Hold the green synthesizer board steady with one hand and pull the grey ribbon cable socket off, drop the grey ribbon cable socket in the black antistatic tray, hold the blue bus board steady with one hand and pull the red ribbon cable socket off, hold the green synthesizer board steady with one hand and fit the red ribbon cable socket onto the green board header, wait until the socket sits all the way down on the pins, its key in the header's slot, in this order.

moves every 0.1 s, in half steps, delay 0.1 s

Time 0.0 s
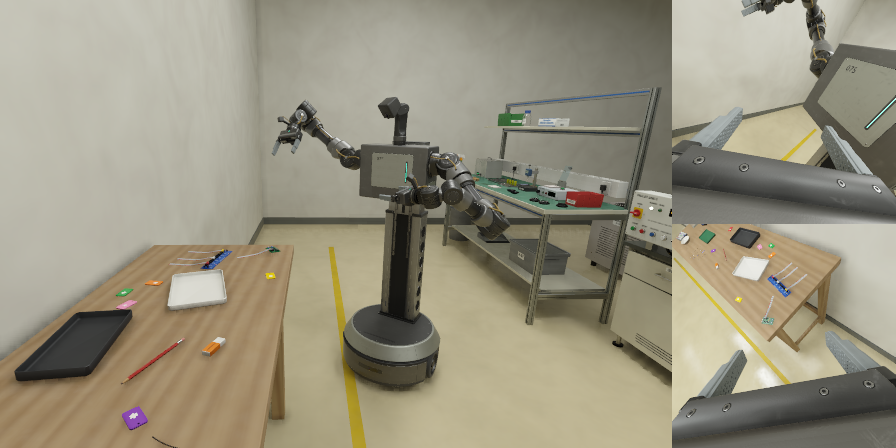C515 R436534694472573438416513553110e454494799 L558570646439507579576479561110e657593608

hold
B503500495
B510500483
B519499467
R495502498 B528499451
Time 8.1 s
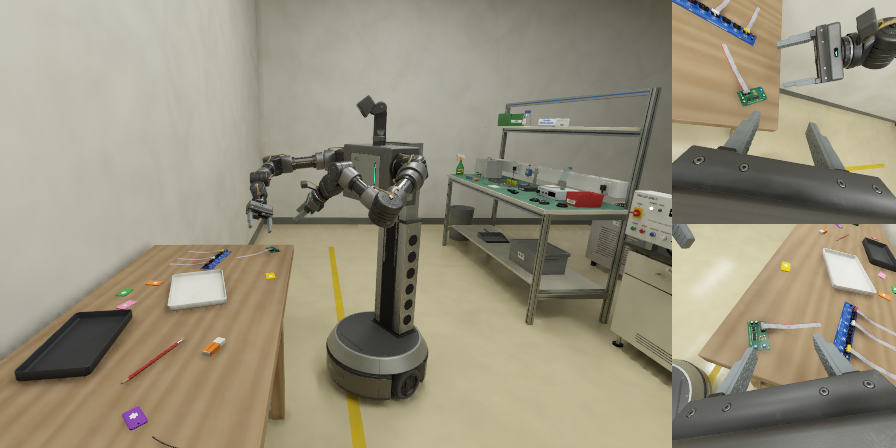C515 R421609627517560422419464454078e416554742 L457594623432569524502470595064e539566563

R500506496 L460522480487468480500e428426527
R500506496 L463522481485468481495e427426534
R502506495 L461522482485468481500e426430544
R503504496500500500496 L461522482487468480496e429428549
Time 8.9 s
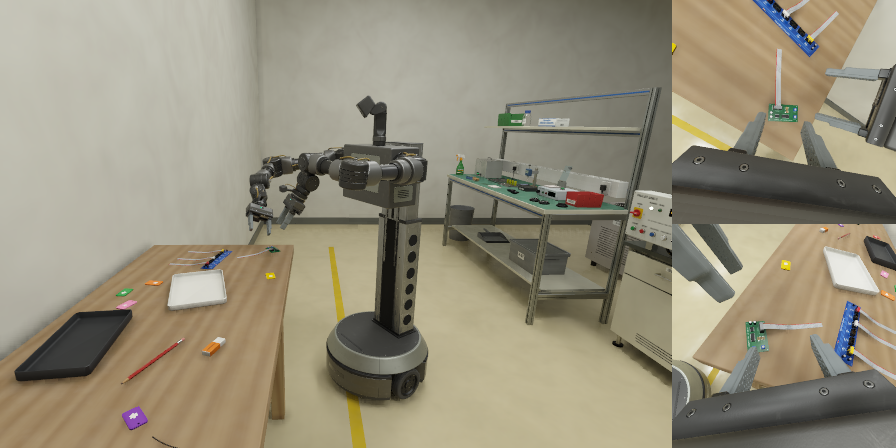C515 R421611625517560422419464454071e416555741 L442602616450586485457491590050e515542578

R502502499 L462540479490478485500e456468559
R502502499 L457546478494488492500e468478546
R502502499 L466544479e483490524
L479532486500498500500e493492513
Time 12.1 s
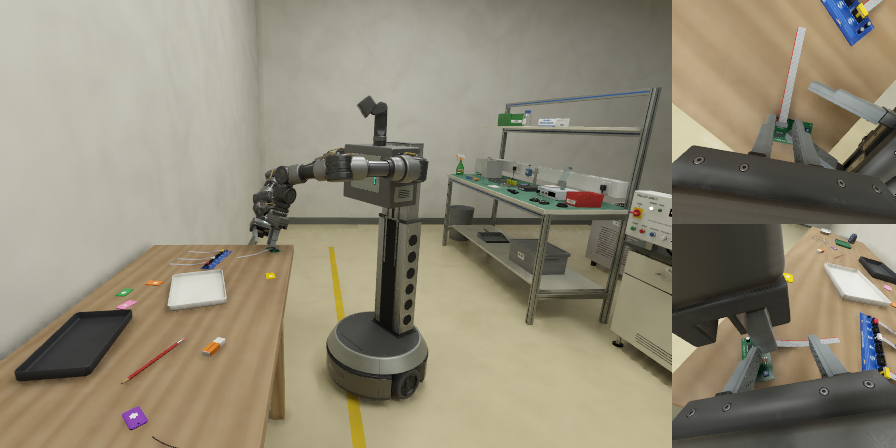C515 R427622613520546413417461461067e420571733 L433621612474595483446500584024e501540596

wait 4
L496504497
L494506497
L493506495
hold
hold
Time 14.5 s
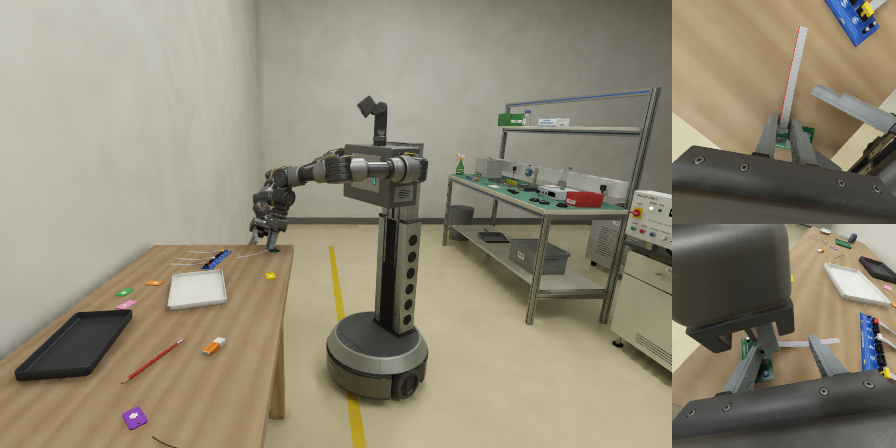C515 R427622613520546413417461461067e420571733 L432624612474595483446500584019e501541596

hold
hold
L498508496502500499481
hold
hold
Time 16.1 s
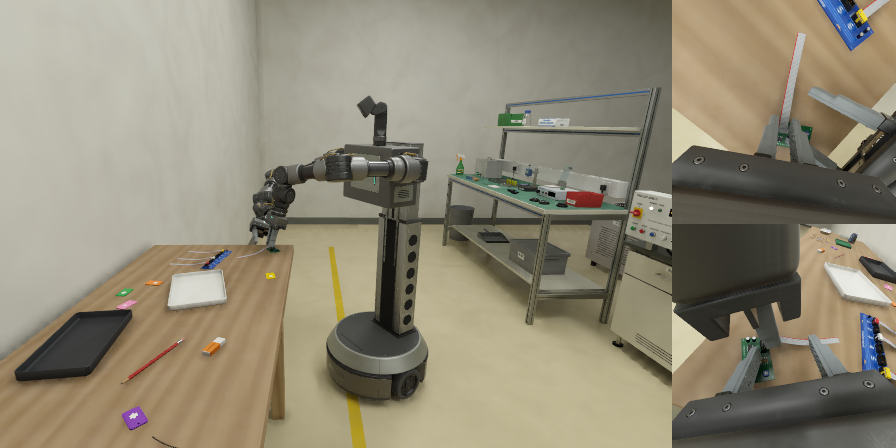C515 R427622613520546413417462460067e420571733 L432621611473595483446500584016e502540596

R499504503 L506436481500504500500e518438484
R499488503 L522428457500512500500e538428460
R500472504 L538428435499518503500
R501460506 L548434423499522503500
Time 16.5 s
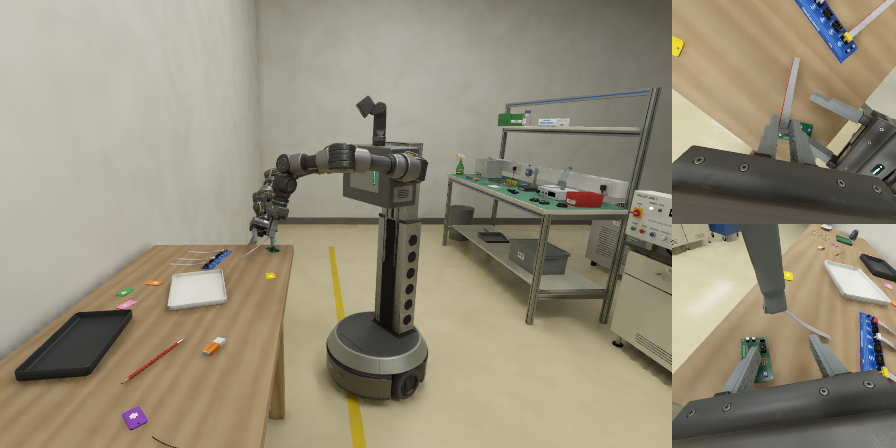C515 R427620613519548414417461460068e420570733 L435608606472595484450500587016e505529592

R509466518505506497487 L551442417499522503500
R513478538511514487500 L554452413501522502500
R519488558517518480474 L555462410500522504500
R521488566517520477500 L555472408500522504500
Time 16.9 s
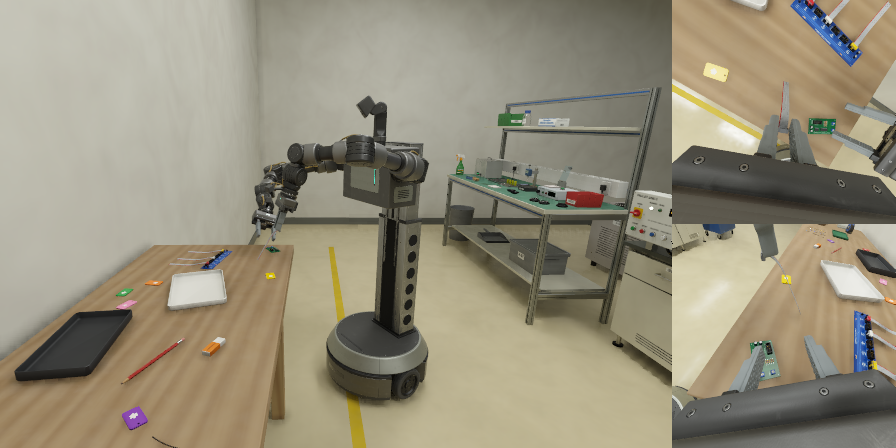C515 R429614618516551416413467463049e418565737 L445597589468594489464499593016e520522577

R524488567519522476488 L556482405499522503500
R525490566519522476500 L557490402499522503500
R525492568519522476487 L559494401500522504500e589500451
R525492568519520476500 L558496404500522504500
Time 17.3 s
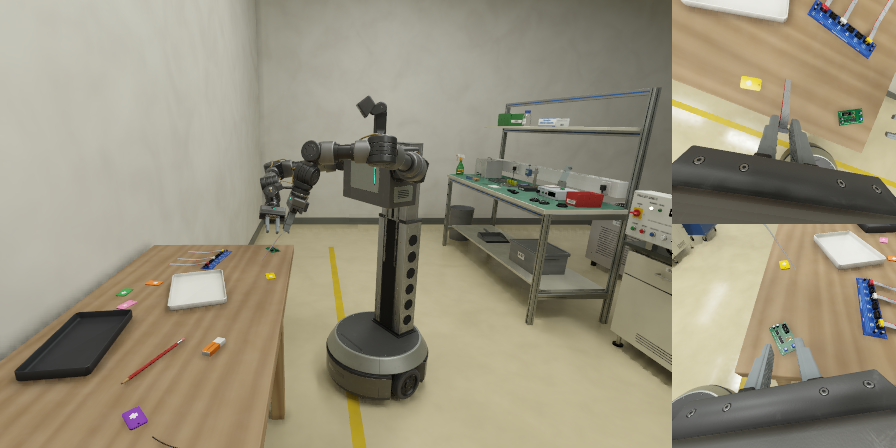C515 R433612632513559421404486474023e416562747 L456593570464593494479499598016e538521565

R524490567519520476490 L558494404500522504500
R525490566517520477500 L559496406499522503500
R524492558516518478495 L559496401499522503500
R516494544512514485500 L558496404499522503500
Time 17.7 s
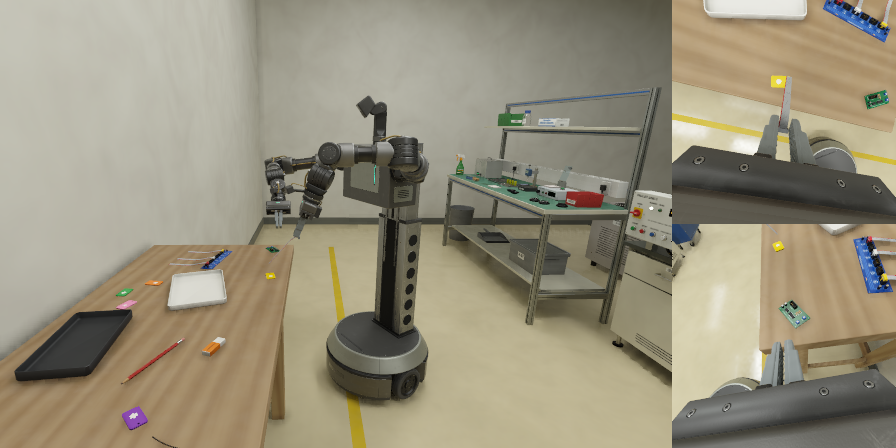C515 R439610646512567427401505489000e415556757 L469592549461592500496498600016e557522556

R509496525509508491500 L558496404498522505500
R504500512 L558496404497522504500
L557496402499522503500
L557496402499522503500
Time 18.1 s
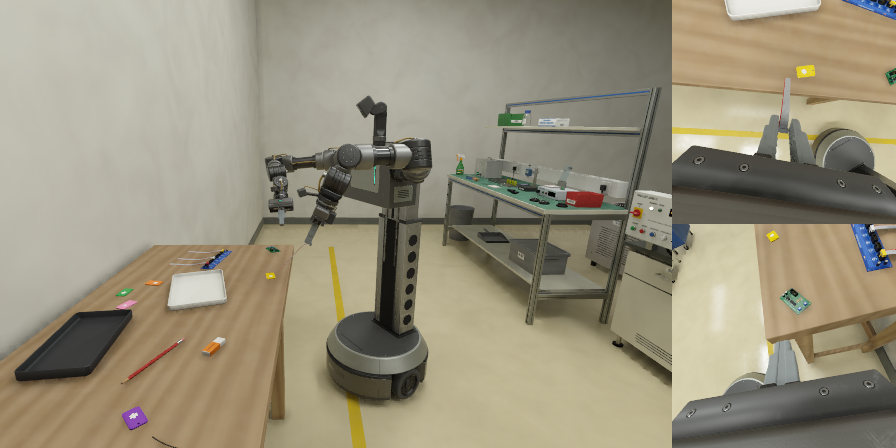C515 R440609650512570429401510493000e415555759 L479591532459591505509499600016e564523554

L555496408499520503500
L552496414497518504500
L542496430497516504500
L530498450499512503500
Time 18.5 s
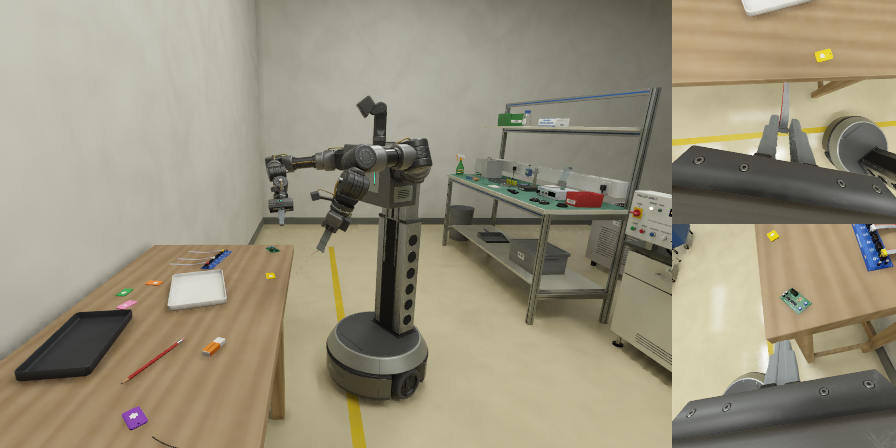C515 R440610650512570429401510493000e415555759 L490591514458590510523500597016e563523554

L516498474
L506500490499502498500
hold
hold
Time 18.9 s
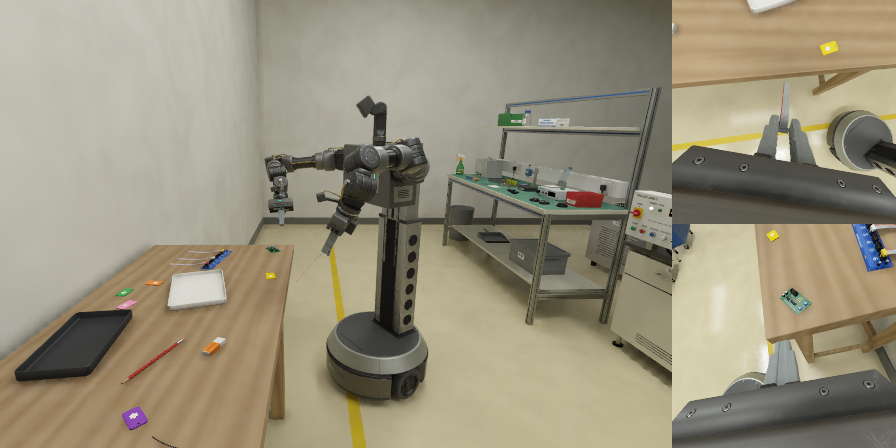C515 R440610650512570429401510493000e415555759 L493590509458590512527500596016e559523555

hold
hold
hold
L501498502
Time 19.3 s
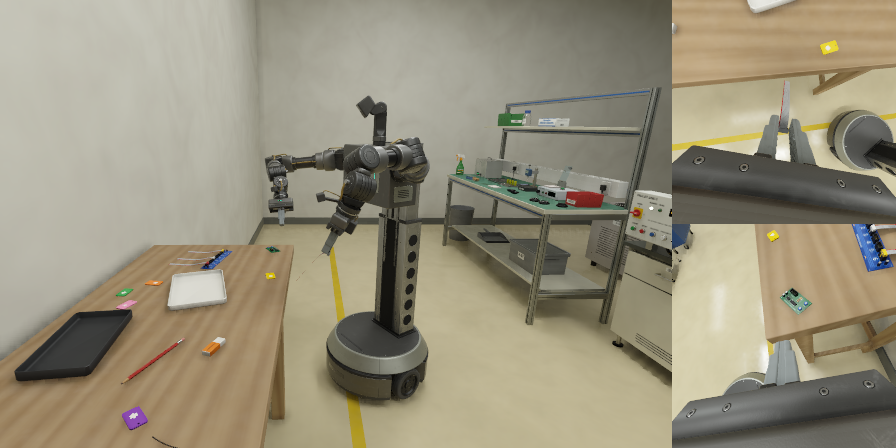C515 R440610650512570429401510493000e415555759 L493590509458590512527500596016e559523555

L504498503
L504498503
hold
hold
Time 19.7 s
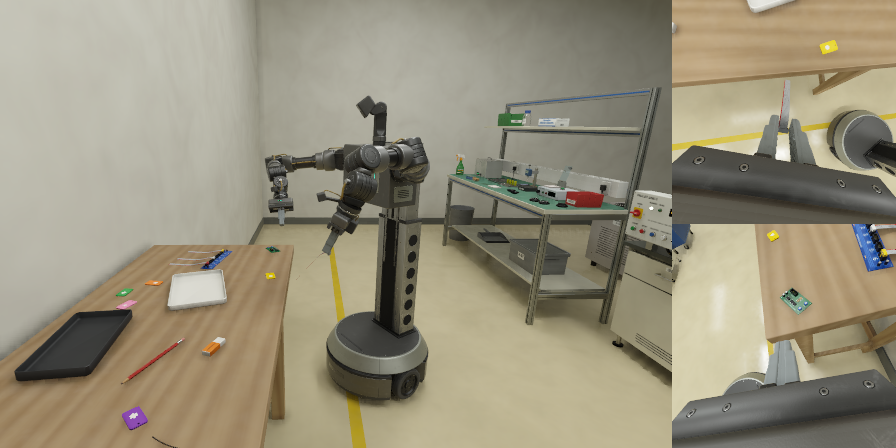C515 R440610650512570429401510493000e415555759 L494590509458590512527500596016e560523555

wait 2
B500500501
B500500506
B500500517
B500500530
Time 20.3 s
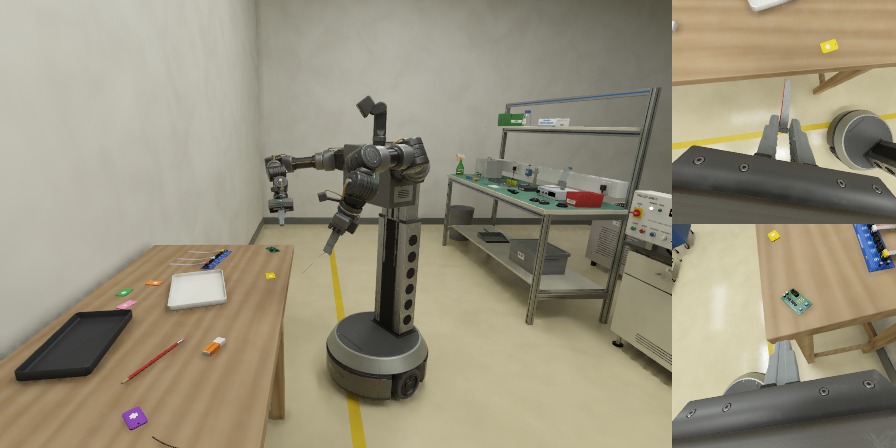C515 R440610649513570429401510492000e415555758 L495590509458590511526500597016e560523555

L505500497501500502500 B500500543
R504498495 B500500553
Re500494496 L506500499 B500500563
B500500571
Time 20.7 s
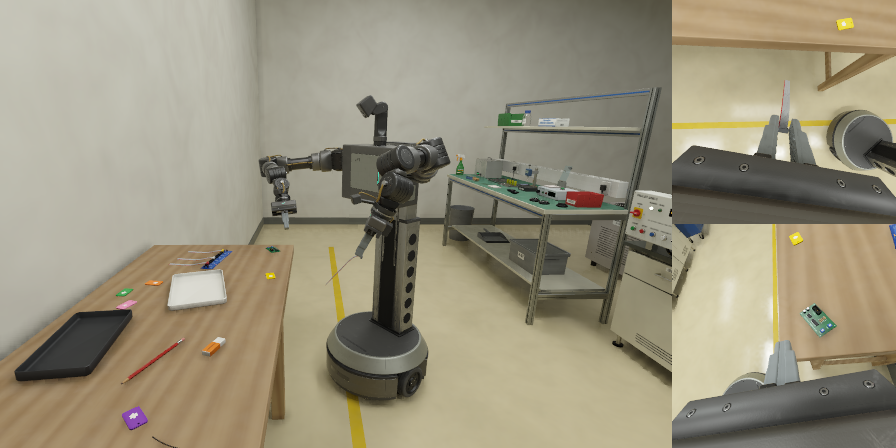C515 R449610634521570432403510479000e411555742 L522590502456590506513500599016e577523556

B501500576
L504500500 B501500580
R502500499 B501500582
B501500583
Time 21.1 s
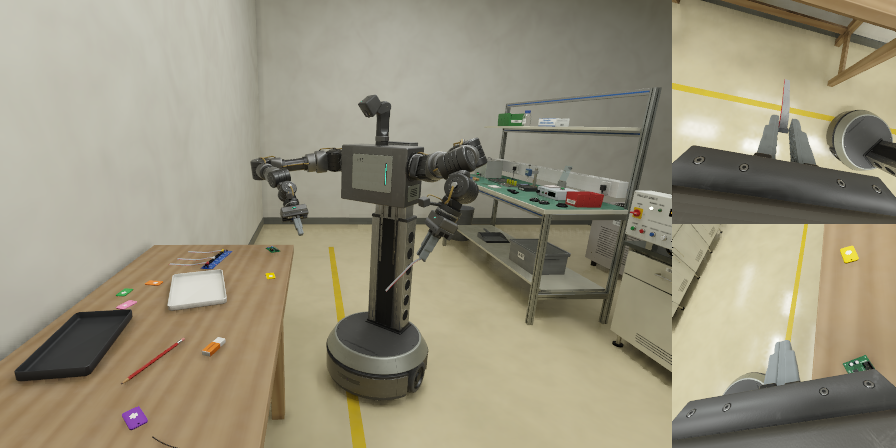C515 R471610608538570439411510456000e407554700 L574590499456590495489500599016e618523566

B501500581
B501500577
B501500570
B501500562
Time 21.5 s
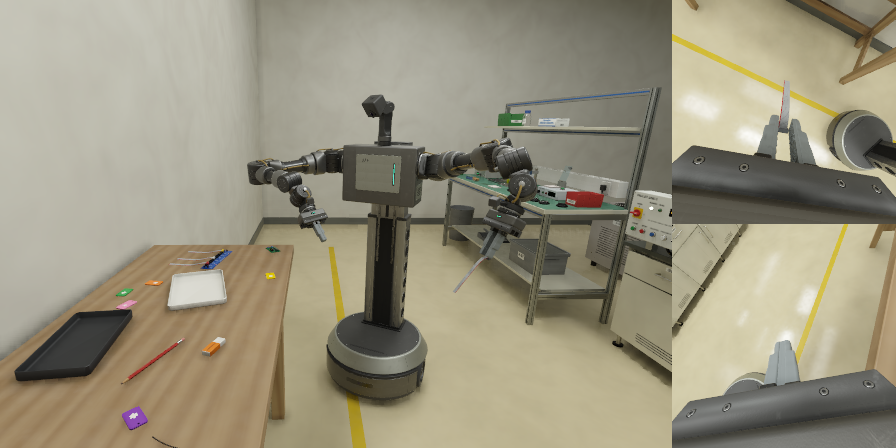C515 R493610593549570447421510440000e411554674 L615590506458590487470500595016e642523578

R496500502 L496498500 B501500552
B501500541
R496500502 B501500528
L496500500 B500500515
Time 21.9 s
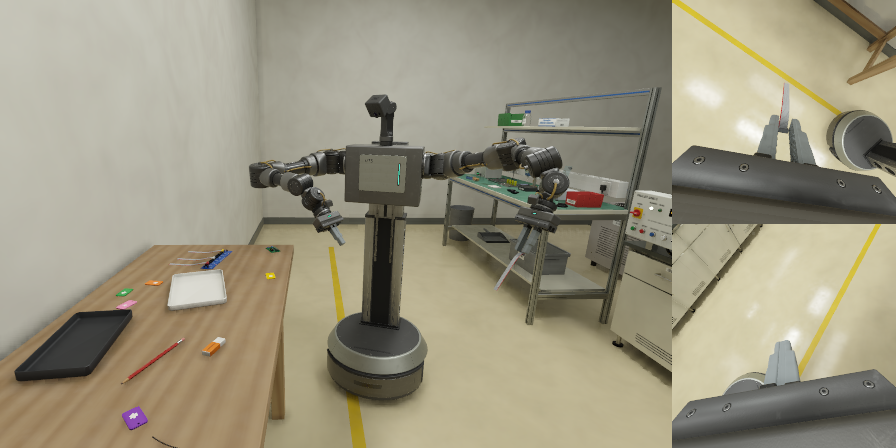C515 R509610584555570455430509429000e418554651 L642590515460590481457500590016e661523592

R495500503 L493500499 B502500505
R496500502 B507500500
B515500499
B523500502
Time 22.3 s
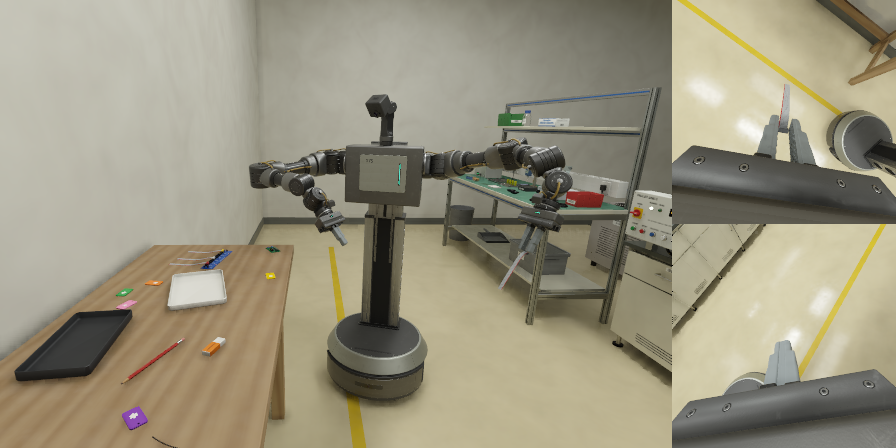C515 R510609583556570455431509428000e419554648 L643590514460590480456500590016e663523593

B530500504
B538500506
B544500506
B551501506
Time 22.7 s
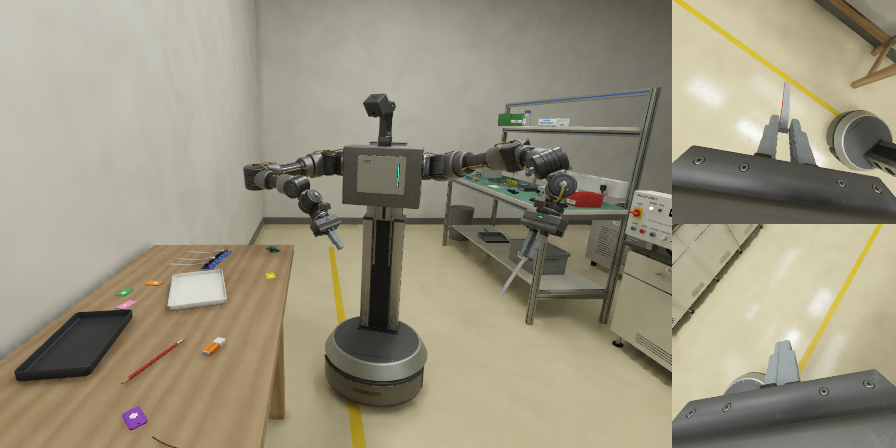C515 R506609570556570455430509429000e415554638 L639590501460590481456500590016e659523581

B557501506
B562501505
B567501503
B570501503
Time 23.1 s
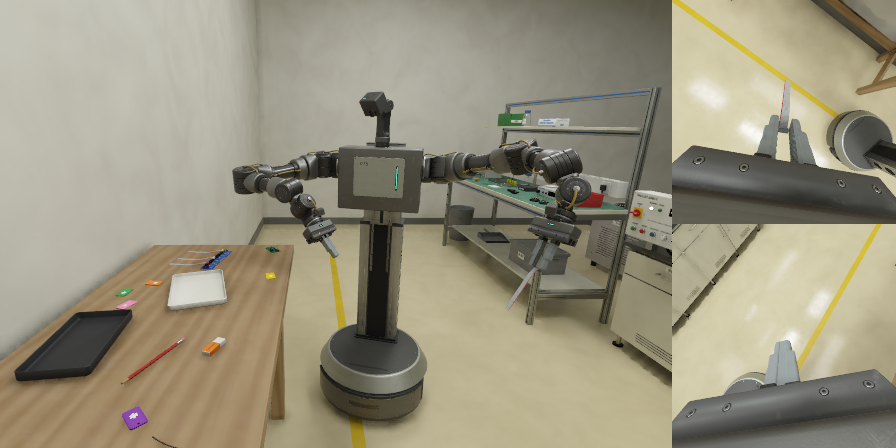C515 R500610543556570455431509428000e409554608 L634590475460590480456500590016e653523553

B573501502
B576501501
B577501500
B578501500
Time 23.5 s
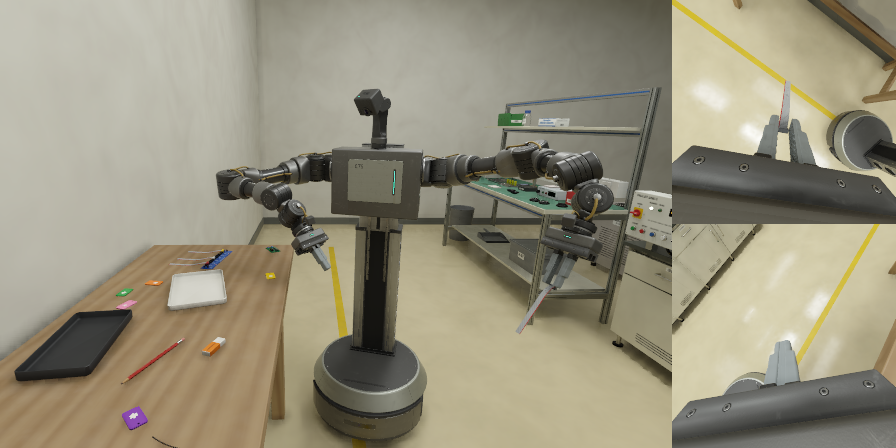C515 R494610518556570455431509428000e404554586 L628590450460590480455500589016e648523532

B576501499
B575501499
B573501498
B570501498
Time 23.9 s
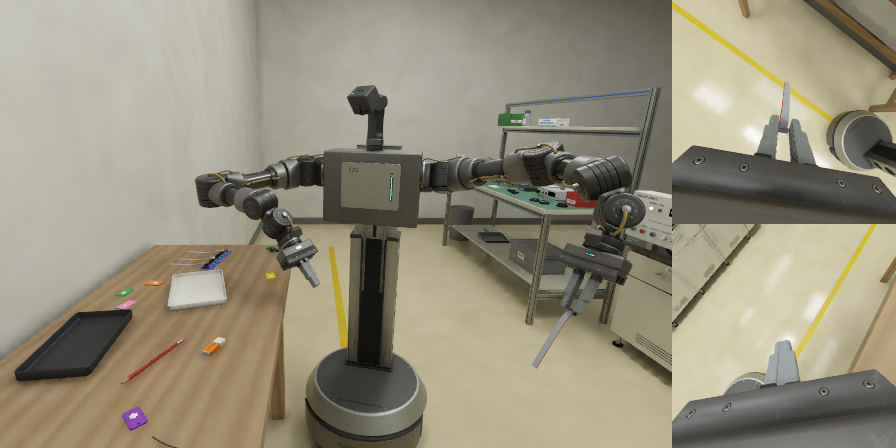C515 R487610487556570456431510428000e397554555 L621590420461590480455500589016e641523502

B567500497
B562500497
B557500499
B551500501
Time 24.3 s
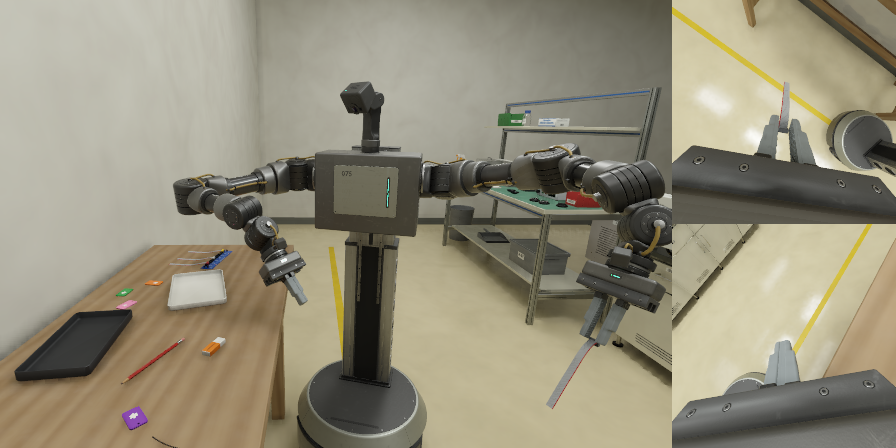C515 R481610461556570456431510428000e390554529 L614590393461590481455500590016e634523474

B544500500
B537500499
B530500500
B522500500
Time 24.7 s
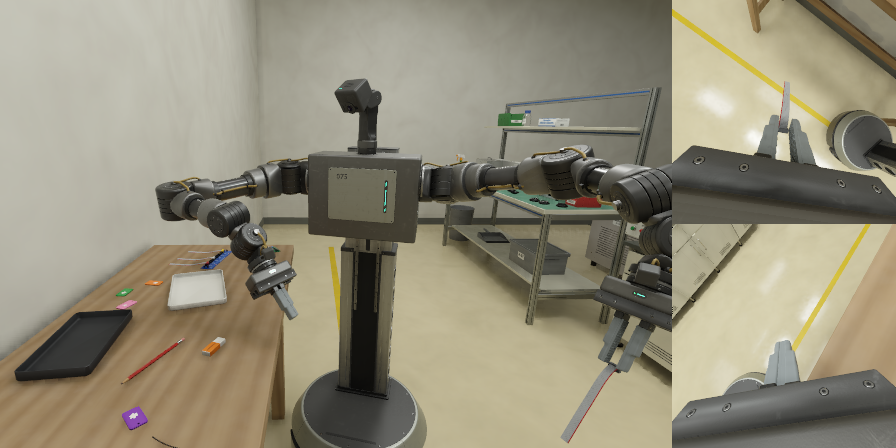C515 R476610443556570456431510428000e385554508 L610590375460590481455500590016e629523453

B515500500
hold
B502500496
B500500490
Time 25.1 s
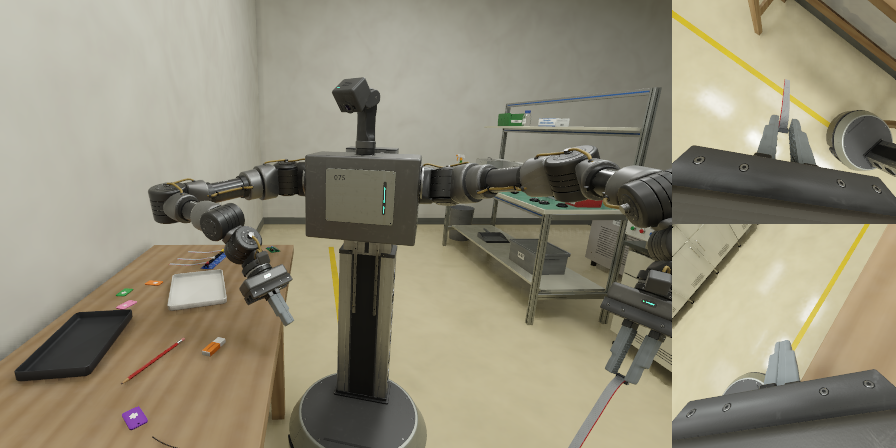C515 R475610439556570456431510428000e384554504 L609591371460590481455500590016e628523449

B500500481
B499500473
L496500497 B499500464
R496500502 L496498500 B500500457
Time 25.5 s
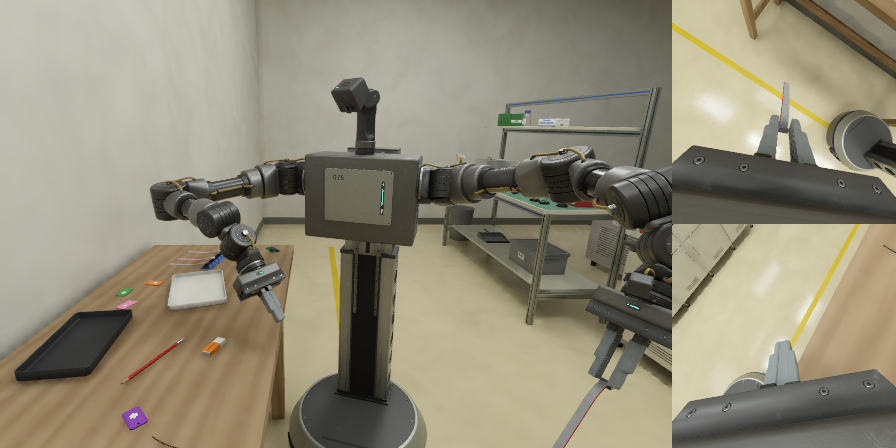C515 R468610443553570452427510432000e382554510 L598590367459590483461500592016e623523445

B500500450
B500500443
L497500499 B500500436
B500500431
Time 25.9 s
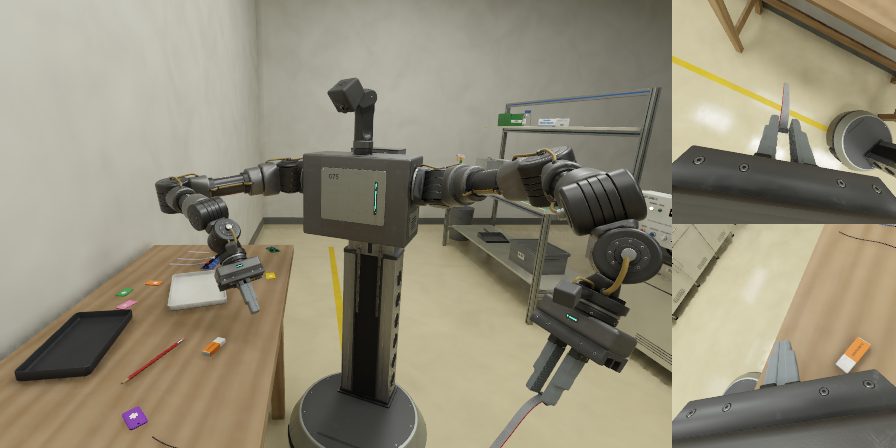C515 R451610453546570445418510444000e376554531 L567590358457590489475500597016e605523433

R498500501 B500500426
R499498503500502500500 B500500421
R499498503 L498498501500502500500 B500500417
B500500415
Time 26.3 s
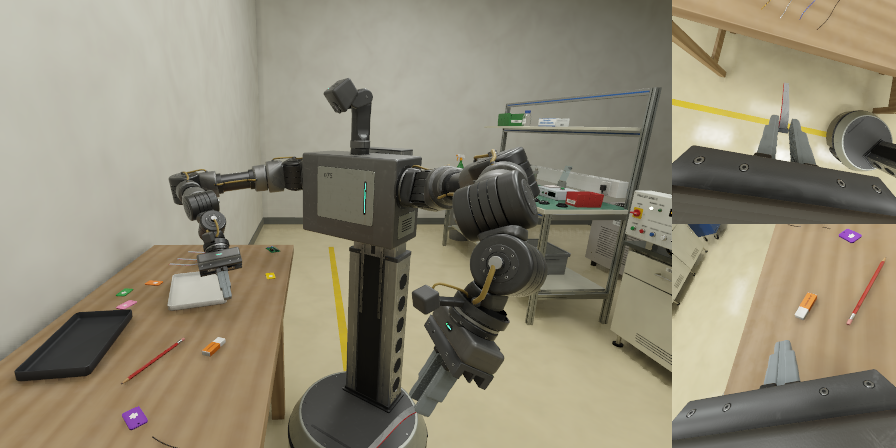C515 R426610474531570435406510466000e372554572 L517590354456590500499500600016e568523417

B500500412
B500500411
B500500410
B500500411
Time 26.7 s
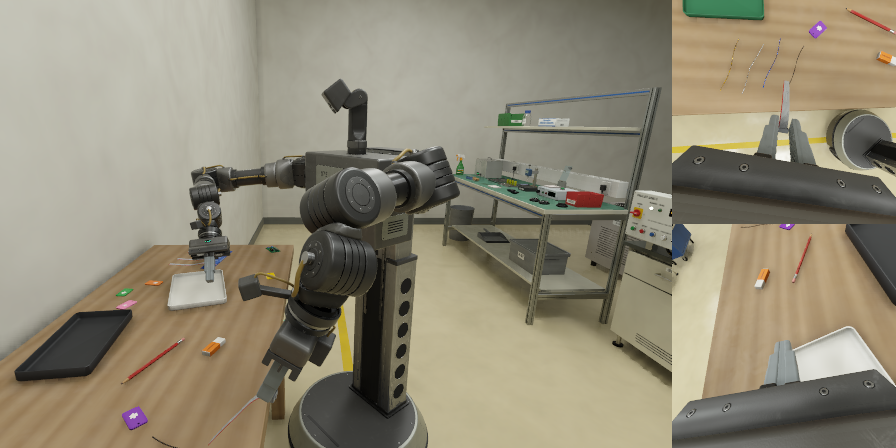C515 R407610502513570430401510491000e379554610 L464590363457590511525500597016e529523411

B500500414
B500500415
B500500417
B500500421
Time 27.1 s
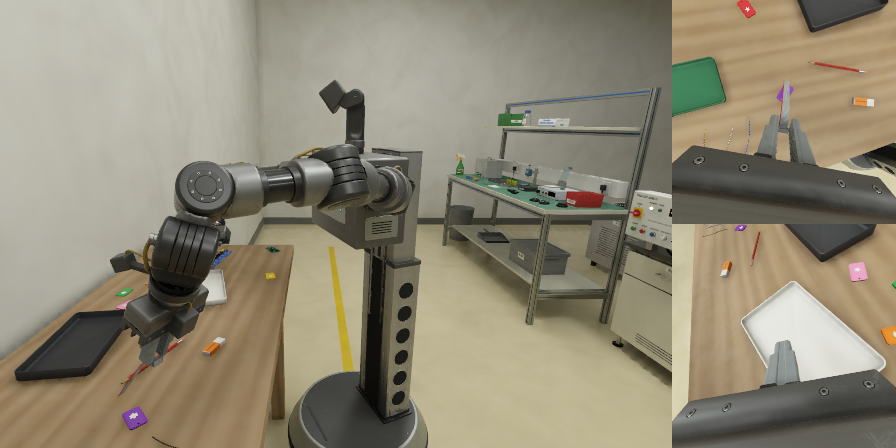C515 R396610529498570428401510512000e390554636 L423590381461590520545500589016e501523413

B500500426
B500500430
L502500499 B500500435
B500500441
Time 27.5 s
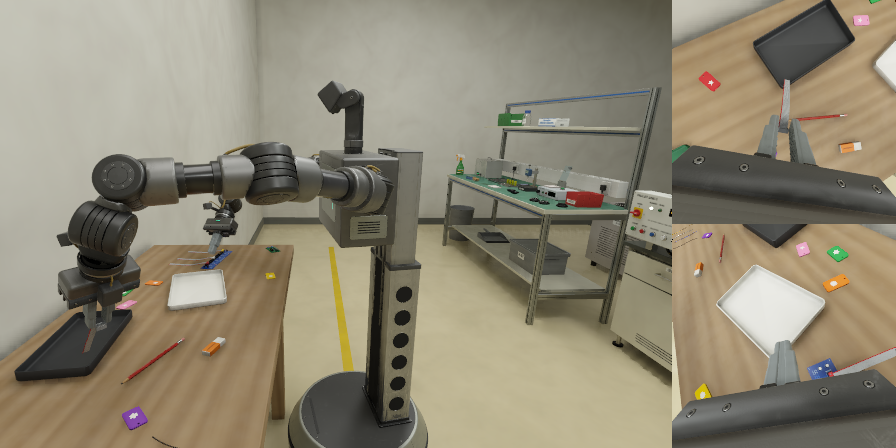C515 R392610559482570431407510534000e414554669 L384590410466590528564500577016e463523425

L502500499 B500500448
B500500455
R501500497 L504500498 B500500464
B500500472
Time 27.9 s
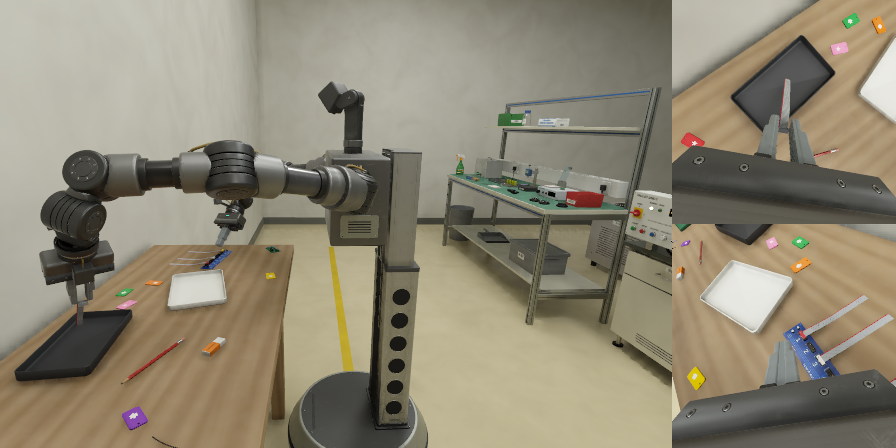C515 R393610577473570434412510546000e428554683 L365590430470590532574500568016e445523434

L503500496 B500500480
R499500498500498500500 B500500488
R499500498 L503500496500498500500
hold
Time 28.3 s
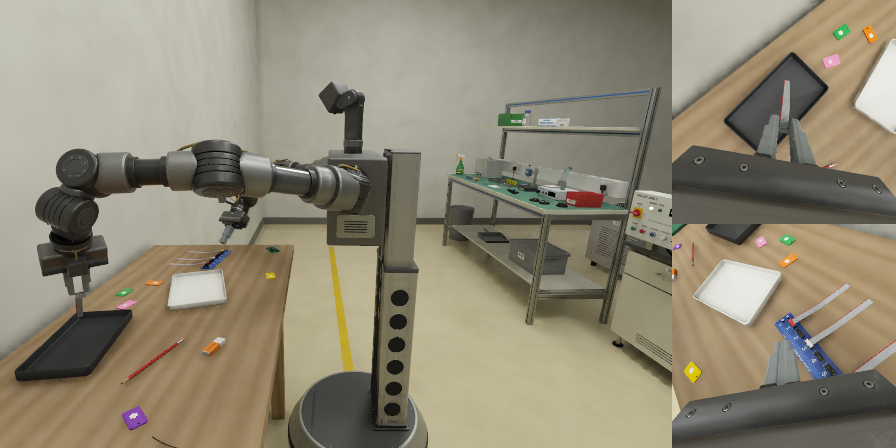C515 R393610582471570435413510549000e433554686 L360590436472590534576500565016e440523437

hold
hold
hold
hold
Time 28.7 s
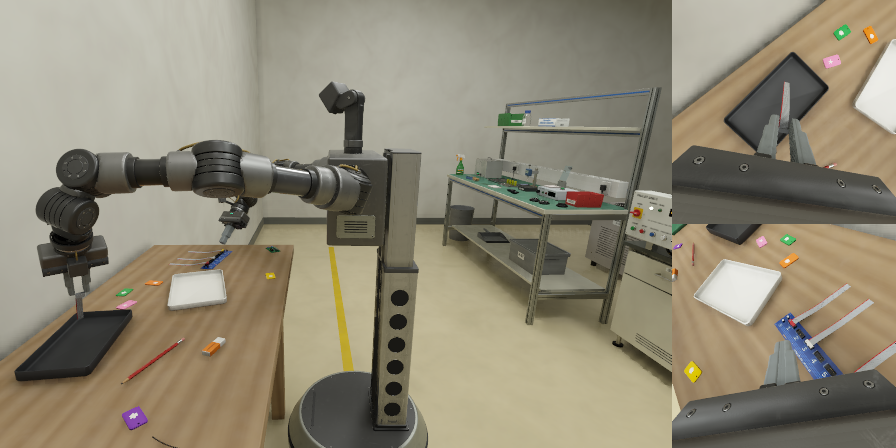C515 R393610582471570435413510549000e433554686 L360590436471590534576500565016e441523437

hold
hold
hold
hold
hold
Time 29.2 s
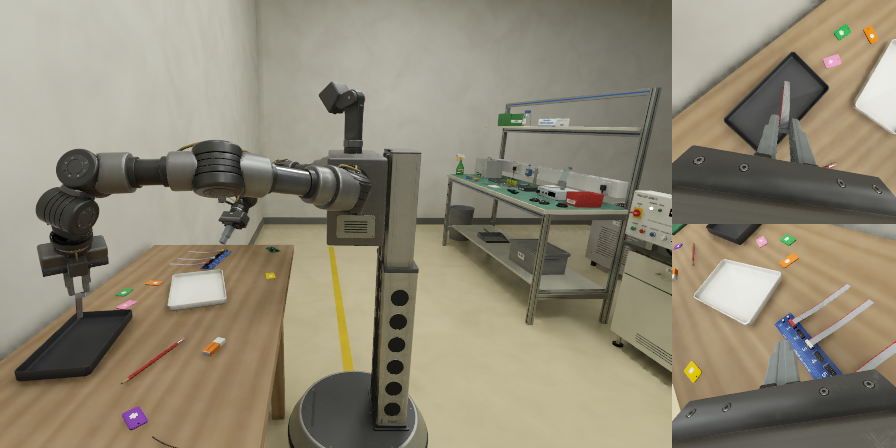C515 R393610582471570434413510549000e433554686 L360590435471590533576500565016e441523437

L492498511
L480498522500502500500
L460502544500504500500
L447510557501506502500
L456538550508504507500
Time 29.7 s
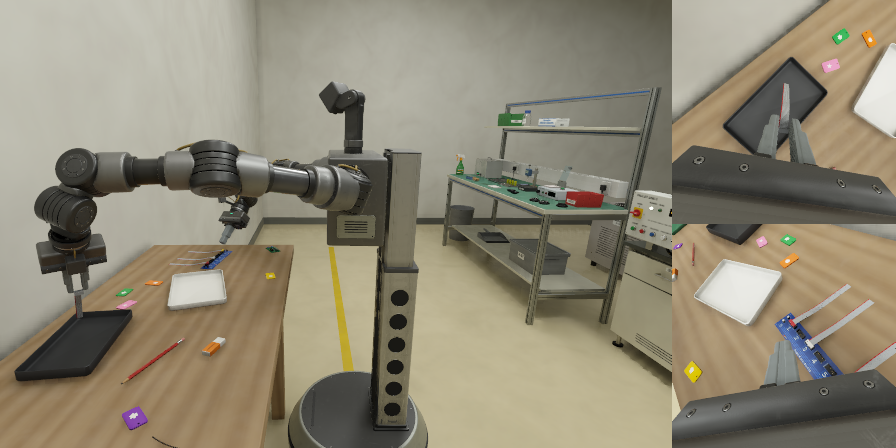C515 R393610582471570435413510549000e433554686 L357590439472590534576500565016e437523441

L480566522516502514500
L503572492517498516500
L515564476513498511500
L520552474
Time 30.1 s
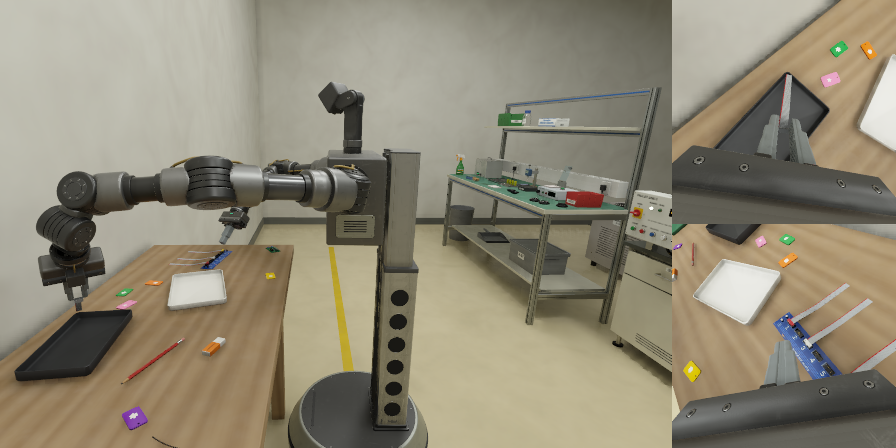C515 R393610582471570434413510549000e433554686 L351600446467585541578500563016e436532440

L520550478
L520548478
L519552476501500502500
L518554475
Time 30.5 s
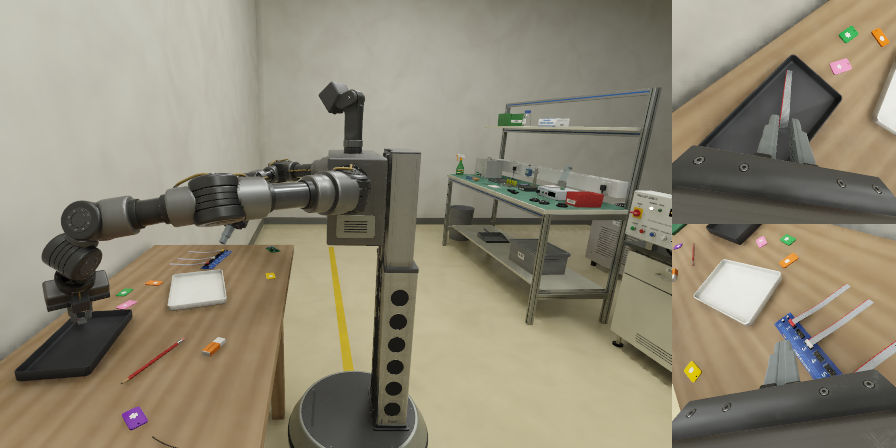C515 R393610582471570434413510549000e433554686 L355611441465583543577500563016e440539434

L517554477
L512544485
L511534490
L506518495
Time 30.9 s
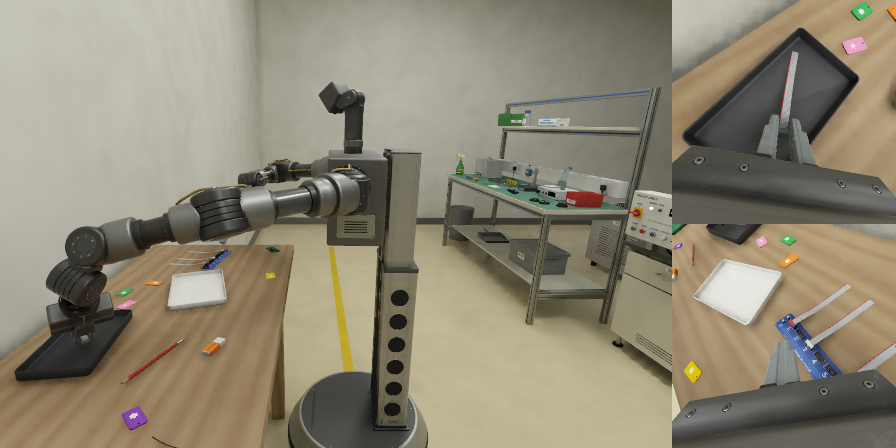C515 R393610582471570435413510549000e433554686 L358621437464583543577500563016e442545432

L503506496500500500515
L500500500500500500510
hold
hold
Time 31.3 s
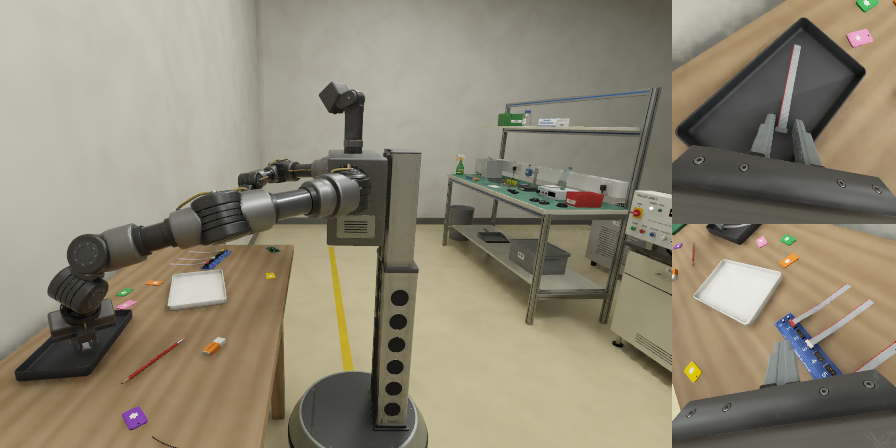C515 R393610582471570435413510549000e433554686 L359623436464583543577500563027e442547432

hold
L502500499
hold
hold
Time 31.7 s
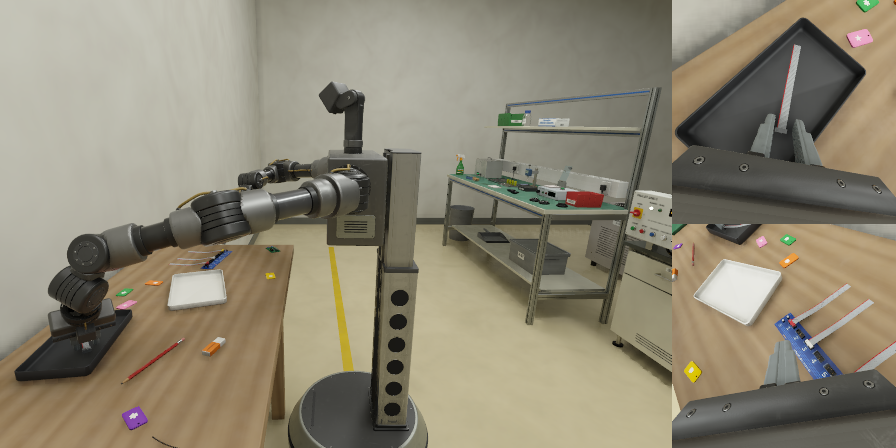C515 R393610582471570435413510549000e433554686 L359623436464583543577500564026e442547432

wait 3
L499498503
hold
hold
L500500500
hold
hold
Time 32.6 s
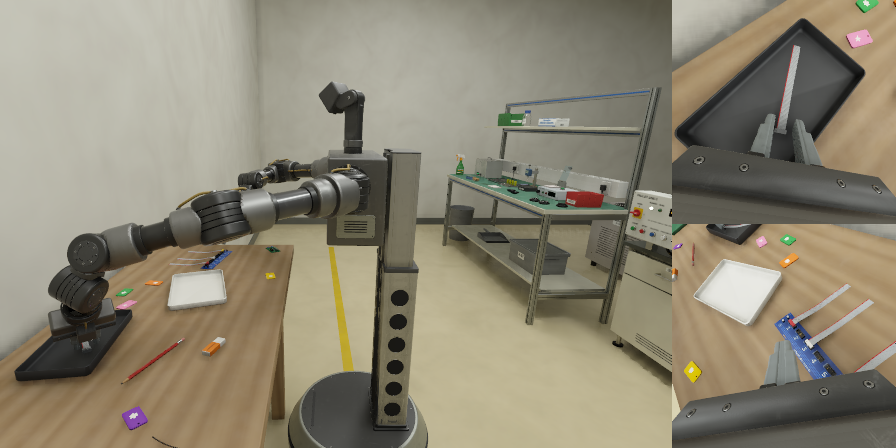C515 R393610582471570434413510549000e433554686 L359623436464583543577500563026e442547432

L500488500
L501472502
R501500502 L501444506
R499502503 L504426516
L506428546499494498500
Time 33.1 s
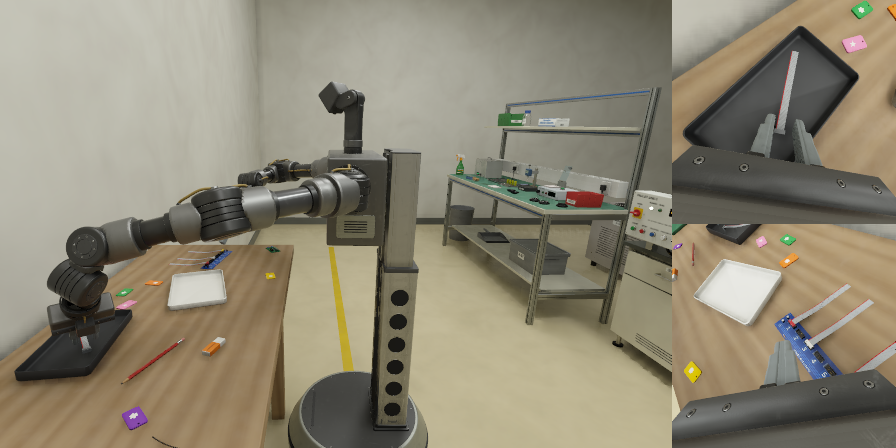C515 R393610582471570435413510549000e433555686 L359616437464583543577500564026e444541430

R500502504 L512446575498486496500
R500502504 L515466601498482496500
R500504504500502500500 L517480606499482498500
R497504504 L517488609499482498500
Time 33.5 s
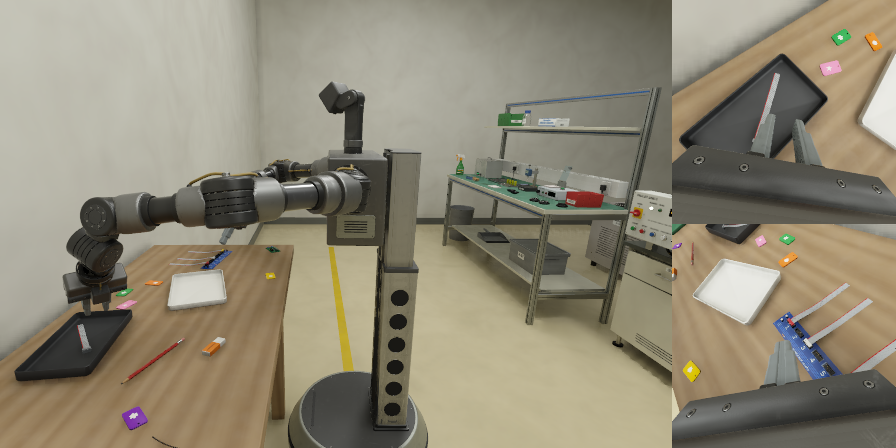C515 R393610583471570434413510549000e433555687 L361607449462584539572500569026e449537425

R498506505 L517490611501482497500
R497506508 L517490609501482497500
R497506508 L516492612499482498500
R497506508500502500500 L516494612499482498500
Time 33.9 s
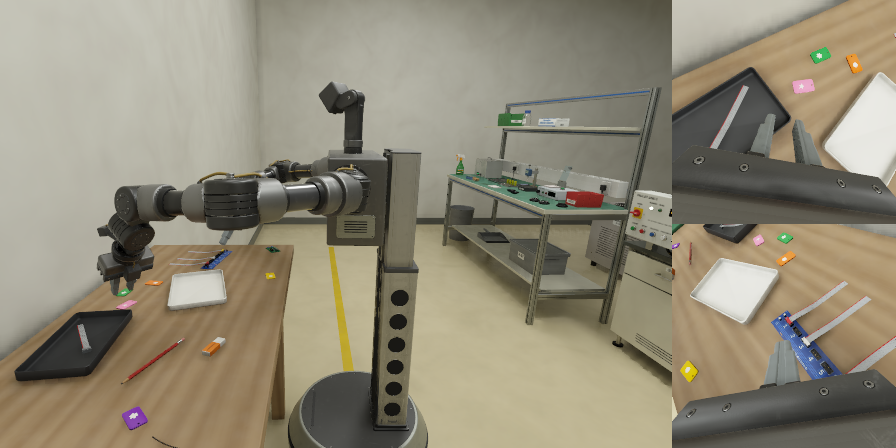C515 R393611584470570435414510550000e434555687 L364605471459585534563499578026e450537425

R497508508 L518496612499482498500
R497508508500502500500 L517498611501482497500
R496506509 L518502608498482496504
R496506509500502500500 L517504609498482496500e442488566
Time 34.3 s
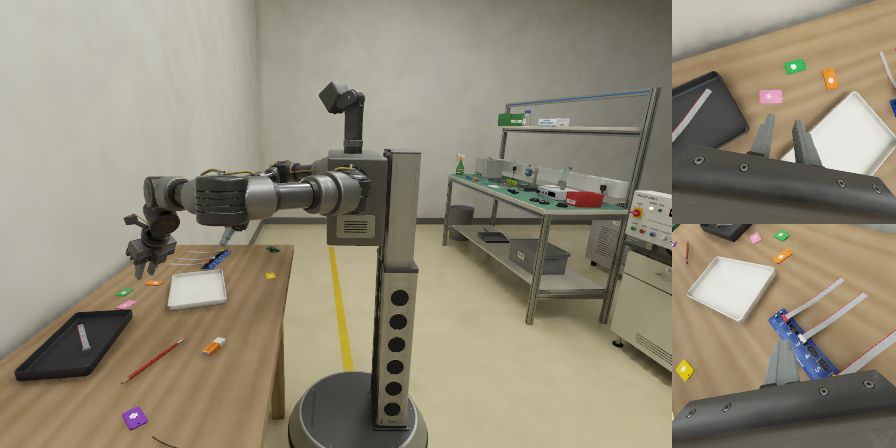C515 R392613585470570435414510550000e435556688 L367604493456585528552499585026e442537432

R496508509 L517506611499482498508e441484576
R497508508 L517508611499482498500
R499506507500502500500 L517512611499482498504
R498504505 L517514609499482498500
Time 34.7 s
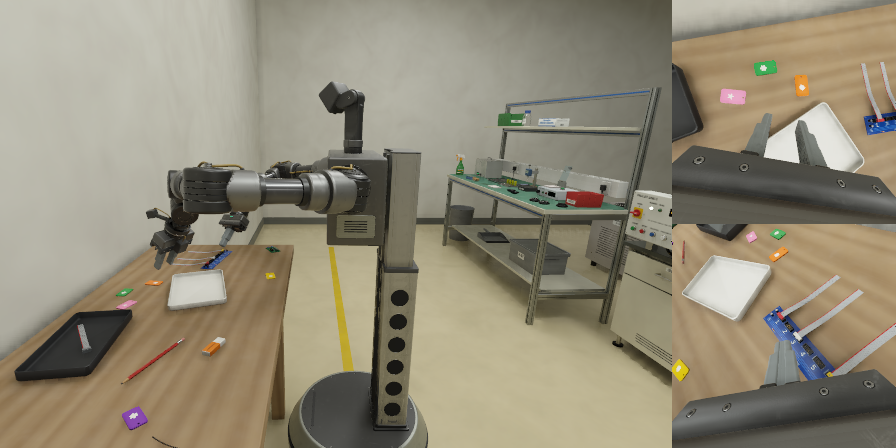C515 R391614587469570435415510551000e436557689 L371605514454586521541499591034e431535446

R498504505 L519518610498480496504
R498504505 L518518608498480496500
R498504505 L519518610499482498504
R500504504 L518518608499482498500e470488629
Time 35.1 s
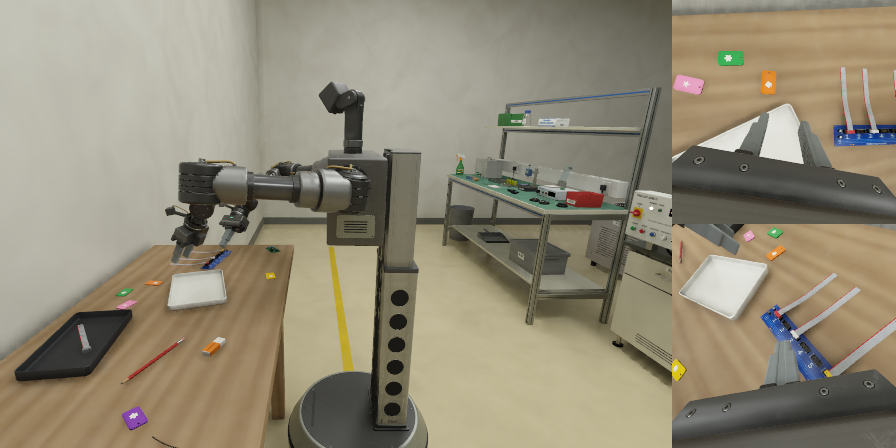C515 R391615588469570436415510552000e436558690 L374608536453587515529499596042e420534468

R500504504 L517516606499482498503e480476635
L516514600499482498500e489474634
R499500503498502501500 L515514589499484498500e499478623
L511510564499490498500e503484584
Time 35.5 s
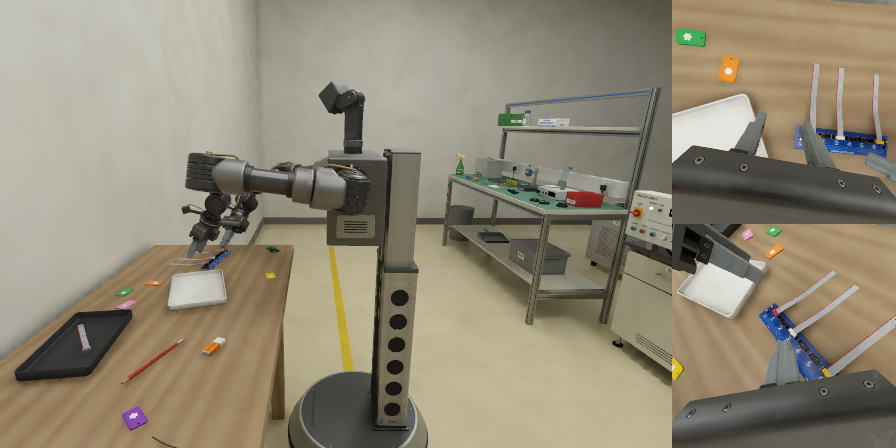C515 R391616589469570436415510552000e437558690 L377612557453588508517500599049e415532494

R500500500 L508508541500494500500
L505502518500496500500
hold
hold
